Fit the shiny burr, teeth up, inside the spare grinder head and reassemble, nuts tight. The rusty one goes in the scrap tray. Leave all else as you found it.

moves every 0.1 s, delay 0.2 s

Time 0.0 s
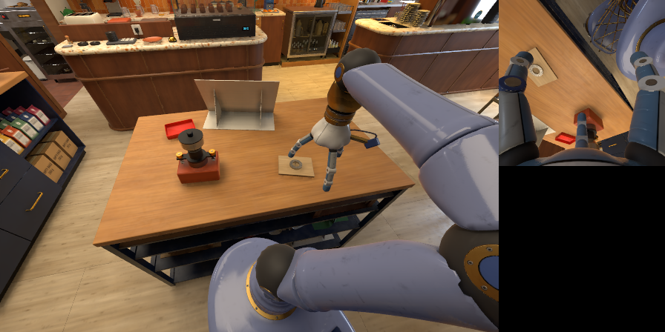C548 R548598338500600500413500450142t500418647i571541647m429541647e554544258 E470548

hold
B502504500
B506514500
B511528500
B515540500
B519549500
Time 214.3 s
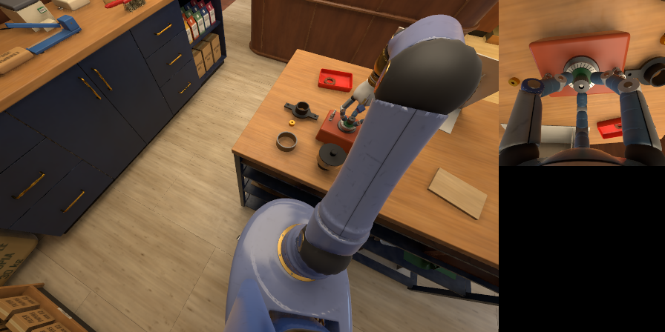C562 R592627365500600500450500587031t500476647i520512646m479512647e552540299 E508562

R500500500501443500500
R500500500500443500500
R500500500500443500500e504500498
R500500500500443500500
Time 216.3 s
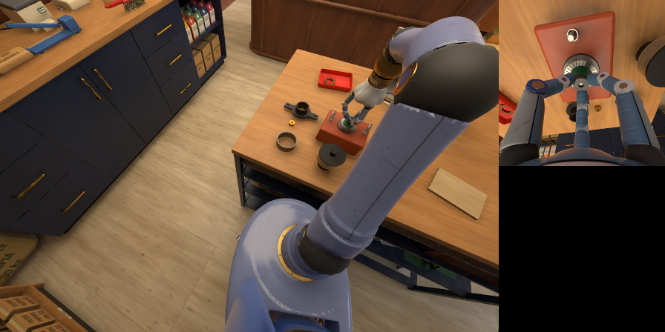C562 R592627365500600500401500485019t500482647i515508646m486509646e557540296 E508562

R499499499500558500500i486492493
R499499499500558501500t500513494
R500499499500557501500
R500500499499559501500
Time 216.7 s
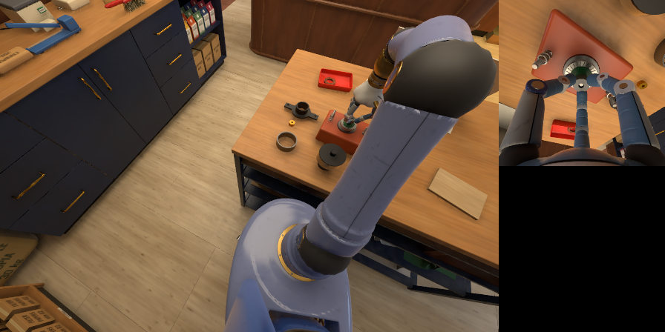C562 R592627365501600501418500557019t500482646i514509646m485509646e554540297 E508562

R499500499499558500500
R499499499499558500500
R499499499500558500500e489502506
R499500499500558500500
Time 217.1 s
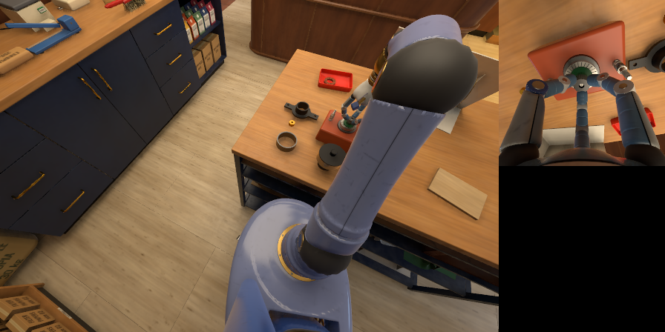C562 R592627365500600500500500600019t500482646i514509646m485509646e551540300 E508562

R499500499500558501500
R499500499500558501500i486490492m514489491
R499499499500558500500
R499499499499558500500
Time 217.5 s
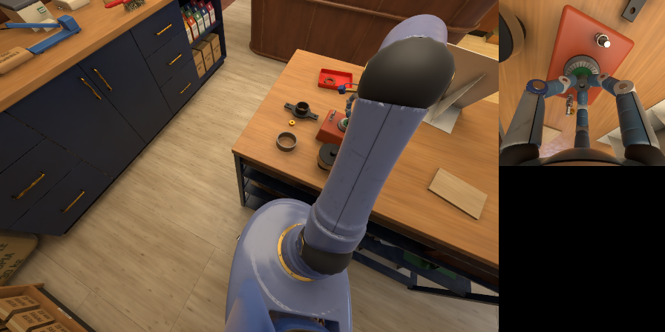C562 R593627365500600500569500573019t500483646i515509646m486509646e547541301 E508562

R499500499500558500500
R499500499500558500500e487504508
R499499499500558500500
R499500499500557500500
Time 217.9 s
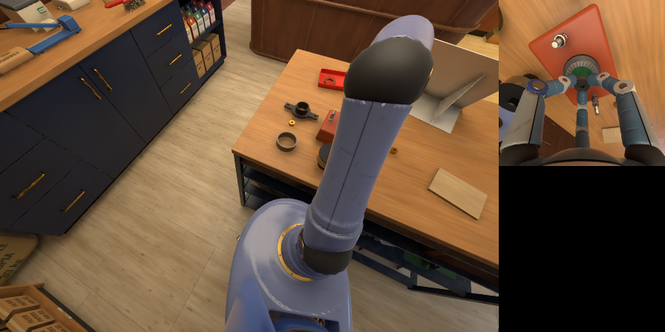C562 R593627365500600500600500495019t500483646i515509646m486509646e543542304 E508562

R499500499500558500500
R499500499500559501500t500512495i484491491m513489492
R499500499500558501500
R499500499499554500500
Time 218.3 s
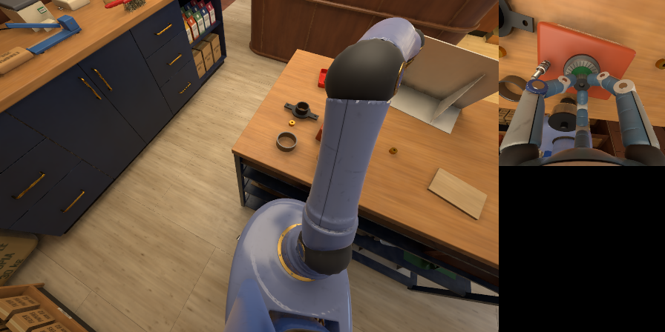C562 R592627365500600501552501415019t500482646i516508646m486509646e537545308 E508562

R499499499499534500500
R500500499500513500500
R500500499
hold
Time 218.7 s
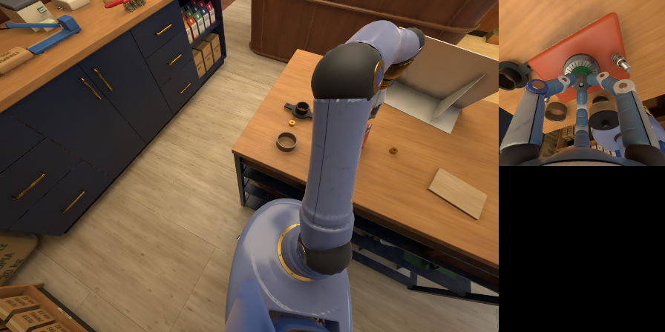C562 R592627365500600500503500400019t500481647i515508646m486508646e534547310 E508562

Rt500510496i489494494m509493495
R499499500500497500500t500503498i496498498m503498498
R499499500500493500500t500499500i501500500m499500500
R500500499500486500500t500499500i501500500m499501500e501500500
R500500500499477500500t500498500i501500500m499501500
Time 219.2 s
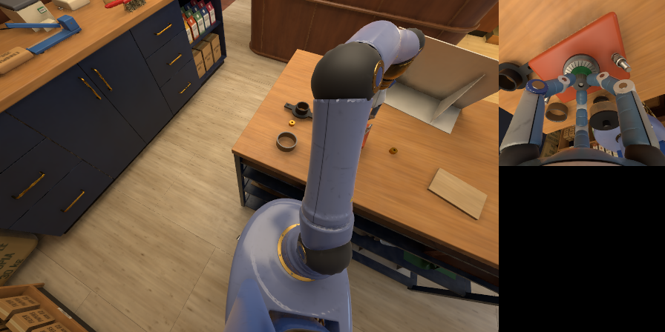C562 R592627365500600501504501400020t500481647i516508646m486508646e534547310 E508562

R500500500499463500500t500498500i502501500m498501500
R500500500500450500500t500497500i503501500m497502500
R500499500501444500500t500498500
R500499500501443500500
